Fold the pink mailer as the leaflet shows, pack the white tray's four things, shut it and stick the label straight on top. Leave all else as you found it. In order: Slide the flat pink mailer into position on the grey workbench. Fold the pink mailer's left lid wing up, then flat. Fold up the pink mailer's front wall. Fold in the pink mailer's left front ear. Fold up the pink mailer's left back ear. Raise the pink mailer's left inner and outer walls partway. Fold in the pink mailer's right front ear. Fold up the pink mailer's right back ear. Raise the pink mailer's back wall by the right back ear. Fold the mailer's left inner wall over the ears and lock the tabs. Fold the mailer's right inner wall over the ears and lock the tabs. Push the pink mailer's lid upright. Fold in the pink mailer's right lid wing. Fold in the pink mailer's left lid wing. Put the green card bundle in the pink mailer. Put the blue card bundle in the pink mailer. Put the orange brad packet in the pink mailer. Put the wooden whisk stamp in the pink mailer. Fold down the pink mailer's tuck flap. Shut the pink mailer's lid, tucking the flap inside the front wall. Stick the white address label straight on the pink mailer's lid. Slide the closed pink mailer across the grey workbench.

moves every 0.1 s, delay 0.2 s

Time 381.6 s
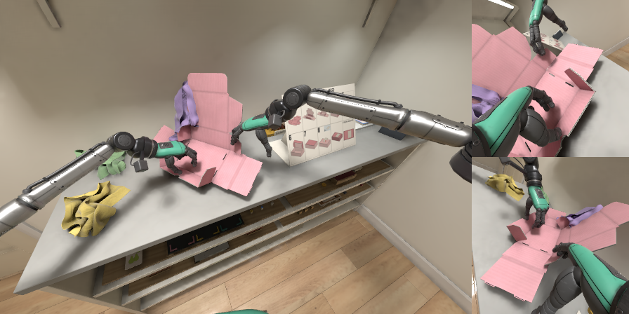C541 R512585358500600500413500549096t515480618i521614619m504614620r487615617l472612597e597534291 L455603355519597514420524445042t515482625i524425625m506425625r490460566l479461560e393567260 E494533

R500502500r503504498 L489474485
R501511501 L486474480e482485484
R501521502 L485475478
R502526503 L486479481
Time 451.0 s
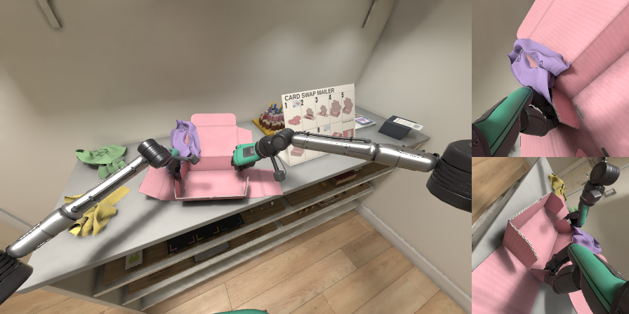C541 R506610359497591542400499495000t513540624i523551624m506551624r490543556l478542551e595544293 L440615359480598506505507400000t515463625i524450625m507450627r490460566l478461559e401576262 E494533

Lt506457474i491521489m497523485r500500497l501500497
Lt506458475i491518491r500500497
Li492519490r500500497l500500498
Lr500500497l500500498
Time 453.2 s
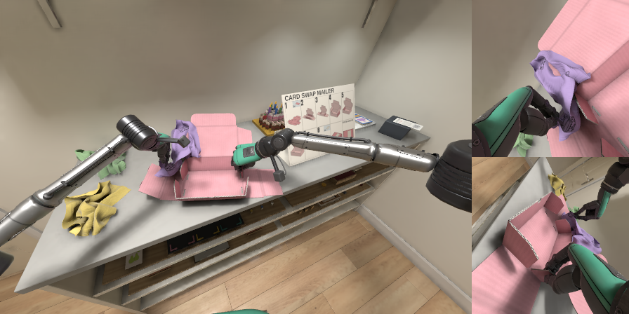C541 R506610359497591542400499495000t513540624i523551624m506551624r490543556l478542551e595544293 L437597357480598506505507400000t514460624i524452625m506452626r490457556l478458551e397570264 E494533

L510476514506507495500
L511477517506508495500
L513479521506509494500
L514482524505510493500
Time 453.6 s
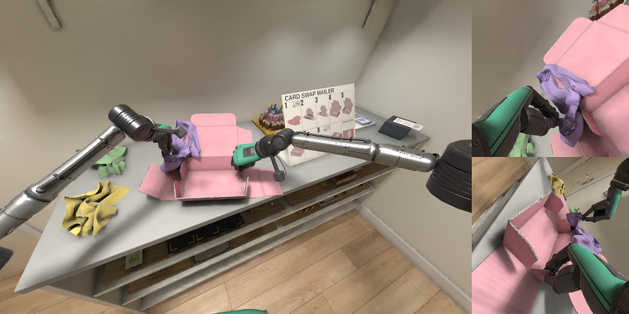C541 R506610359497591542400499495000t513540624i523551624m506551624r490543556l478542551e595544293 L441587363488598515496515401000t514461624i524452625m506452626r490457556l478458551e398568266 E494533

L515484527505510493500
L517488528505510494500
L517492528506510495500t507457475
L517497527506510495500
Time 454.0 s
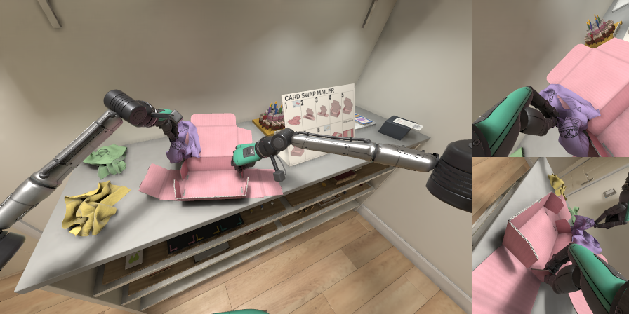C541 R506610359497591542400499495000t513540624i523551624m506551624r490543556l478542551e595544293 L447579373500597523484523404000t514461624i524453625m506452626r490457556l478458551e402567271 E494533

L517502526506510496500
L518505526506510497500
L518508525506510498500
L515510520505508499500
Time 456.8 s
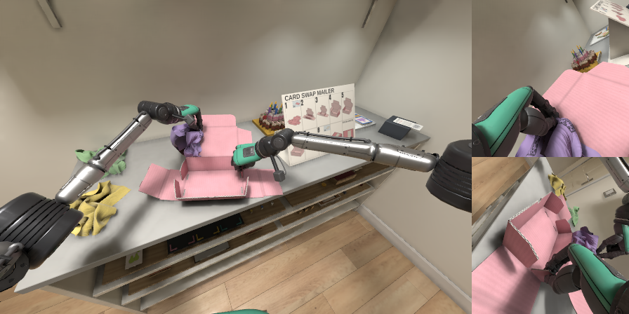C541 R506610359497591542400499495000t513540624i523551624m505552624r490543556l478542551e595544293 L463586394515593535462538416000t514460624i524452625m506450626r490457556l478458551e416567280 E494533

Lt500522501i500478500m501478500
Lt500515501m501487500r500501504l500500502
Li499495500m500495500r500500502l500500502
Li499500500
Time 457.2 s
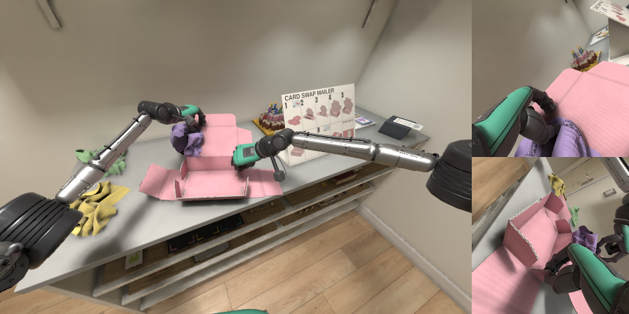C541 R506610359497591542400499495000t513540624i523551624m505552624r490543556l478542551e595544293 L463586394515593535462538416036t515479625i524428625m506427625r490460565l478460557e416567280 E494533

Lt500499500l500500502
Lt500499500
hold
Ll501501500
Ll501501500
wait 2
L500492498499500500500
L500482495498500501500e493490501
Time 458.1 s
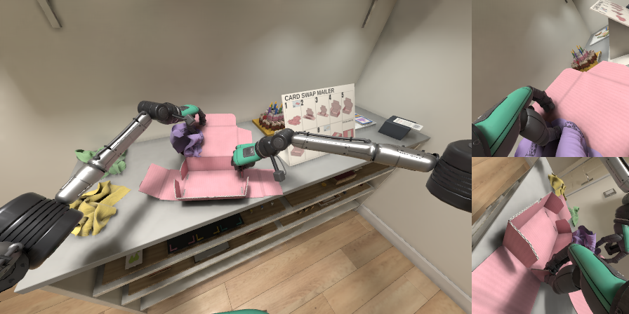C541 R506610359497591542400499495000t513540624i523551624m505552624r490543556l478542551e595544293 L463586394515593535462538416037t515479625i523428625m506427625r490460566l479461559e416567280 E494533

L500476493497500501500
L500478490497502502500
L501485482496507503500
L501491475494512504500
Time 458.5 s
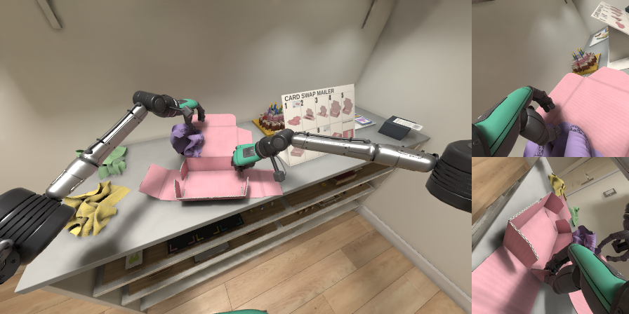C541 R506610359497591542400499495000t513540624i523551624m505552624r490543556l478542551e595545293 L463578390514594532461535415037t515479625i523428625m506427625r490460566l479461559e414563280 E494533

L501497470493516504500
L502500468493518504500
L502501467493519505500
L502501468493519505500
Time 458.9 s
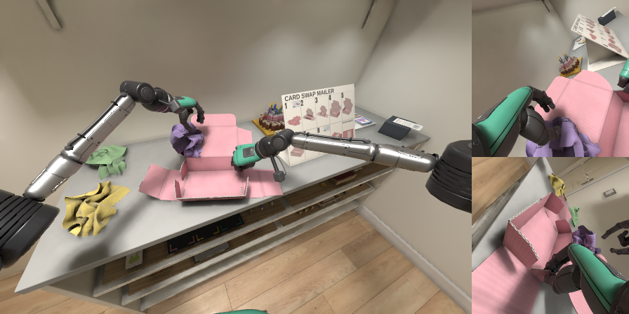C541 R506610359497591542400499495000t513540624i523551624m505552624r490543556l478542551e595545293 L464575377514597522442526422037t515479625i523428625m506427625r490460566l479461559e408562278 E494533

L502501471493516504500
L502501477494513503500
L501501487496508502500
hold
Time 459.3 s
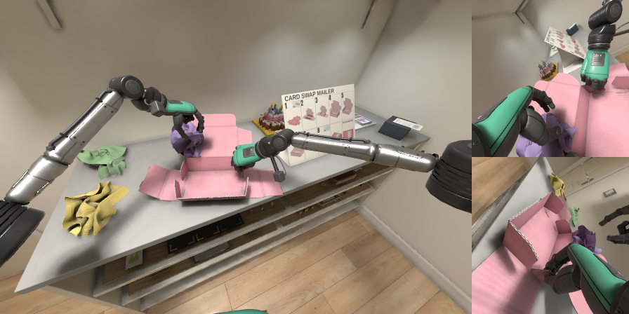C541 R506610359497591542400499495000t513540624i523551624m505552624r490543556l478542551e595545293 L464575364511599511425516436037t515479625i523428625m506427625r490460566l479461559e405562276 E494533

Rt507539477i496481490
hold
L501503501499501500500t500503500i500497500m500498500
L502513497499506502500t500508500i500492500m500492500
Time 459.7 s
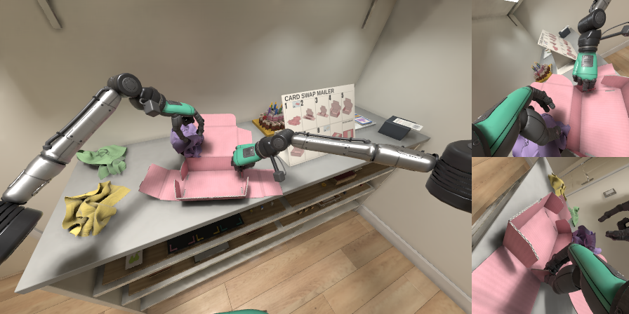C541 R506610359497591542400499495000t513540624i522551624m505552624r490543556l478542551e595545293 L464575363511599509423514438037t515479625i523428625m506427625r490460566l479461559e405561276 E494533

L503525492498512504500t500513500i500487500m500487500
L504533488497516506500t500513500i500488500m500488500
L504536486497518506500
L504537486497519506500
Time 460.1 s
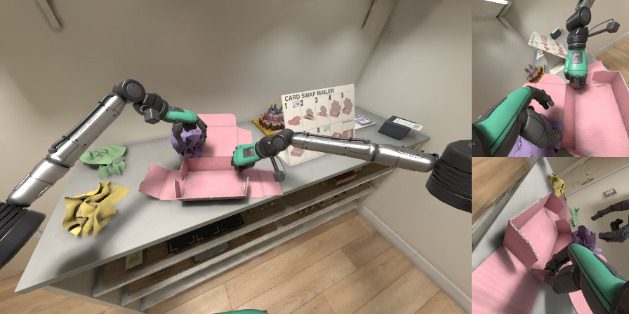C541 R506610359497591542400499495000t513540624i522551624m505552624r490543556l478542551e595545293 L465583359507600506414509449061t515491625i523415626m506415625r490460566l479461559e406564276 E494533

L504537486497519506500
L504537486497519507500
L504536486497518507500
L504531489498514505500
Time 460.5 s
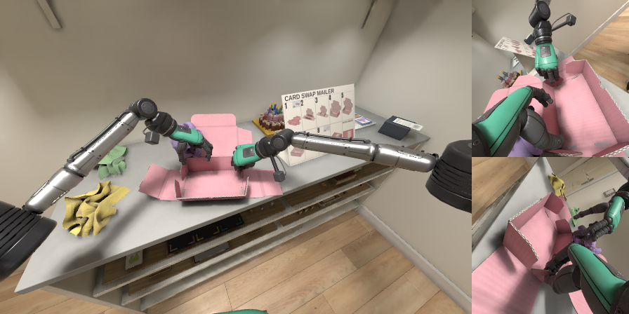C541 R506610359497591542400499495000t513540624i522551624m505552624r490543556l478542551e595545293 L466598353499600501403499474068t515495625i523412625m506412625r490460566l479461559e409567276 E494533

L503526493498510503500
L501521497499505502500e502502500
L501519500
L500517501
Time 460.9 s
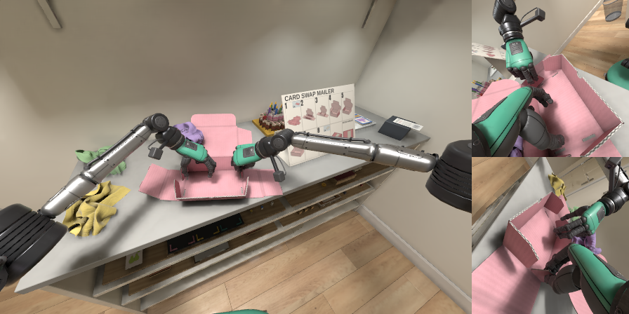C541 R506610359497591542400499495000t513540624i522551624m505552624r490543556l478542551e595545293 L468610349493600500401493490068t515495625i523412625m506412625r490460566l479461559e411569276 E494533

L500517501
L500517501
L500518502
L500517501
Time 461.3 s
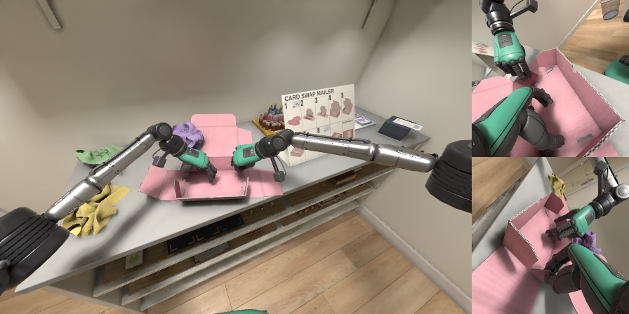C541 R506610359497591542400499495000t513540624i522551624m505552624r490543556l478542551e595545293 L467616349493600500401493490068t515495625i523412625m506412625r490460566l479461559e411571275 E494533

L499517501
L499518501499500501500i500498500m500498500
hold
Li500496501m500496501
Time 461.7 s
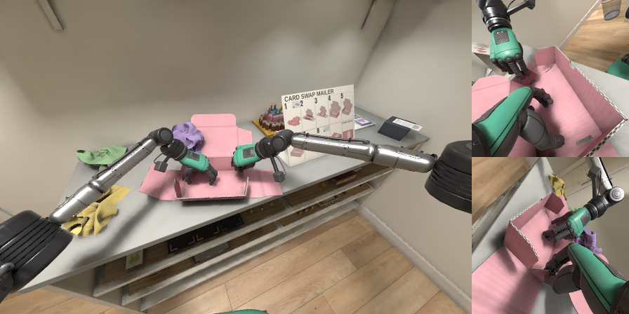C541 R506611360497591542400499495000t513540624i522551625m505552624r490543556l478542551e595545294 L468619350496600501401496490066t515495625i524414625m506414625r490460566l479461559e412573275 E494533

hold
R501508502 Li500495501m500495501
R501502506494501499500 Lm500495501
R501496511489501499500 Li500494501m500495501
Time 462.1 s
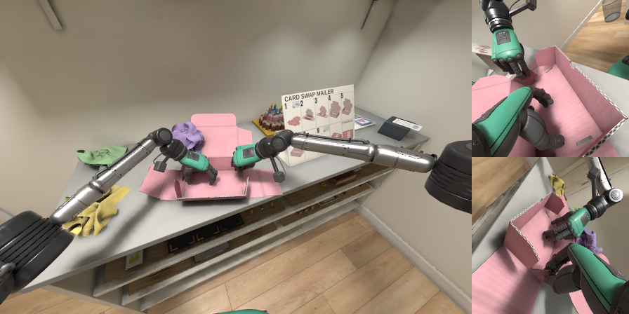C541 R506611360497591542400499495000t513540624i522551625m505552624r490543556l478542551e595545294 L468619350497600500401497490066t515495625i524414625m506414625r490460566l479461559e412573275 E494533

R500494517487501499500 Lm500494501
R500494519486500499500 Li499493500
R501496521486500499500
R501497521488500500500 Li499492500
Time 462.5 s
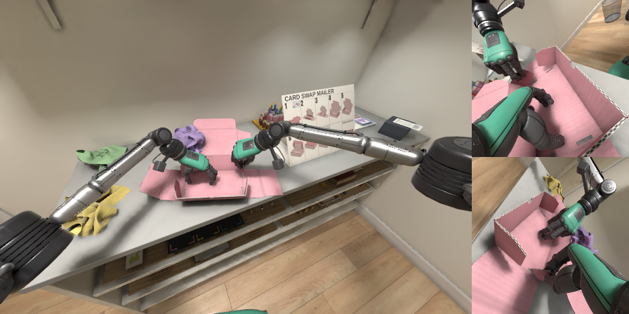C541 R506608364499596527400500496000t513540624i522551625m505552625r490543556l478542551e589545297 L468618349498600500401498490067t515495625i524414626m506412625r490460566l479461559e412573275 E494533

R500499515493500500500m499481489
hold
R501501504 Li498492500m500496501
Li498491499
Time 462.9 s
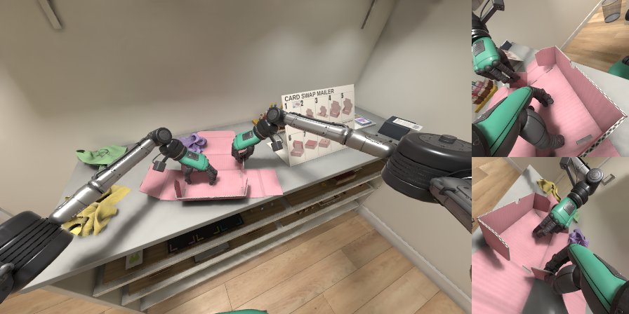C541 R506607368499599516400499496000t513540624i522551624m506552626r490543556l478542551e581546300 L468618349498600500401498490067t515495625i524414626m506412625r490460566l479461559e412573275 E494533

Rt505532484i497485492m499484491
Rt501513495i499494497m500494497
Rt500499500i500501500m501500500
Rm500501500 Li498490500
